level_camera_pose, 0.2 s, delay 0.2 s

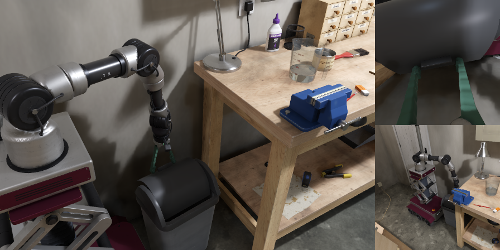R -113 1079 1152, 0 100 0, -81 0 -58, 96. Camera 1558, 0 59 80, 100 0 0
R472770538500600500419500442096

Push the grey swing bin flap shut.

R473778536500600500419500442096
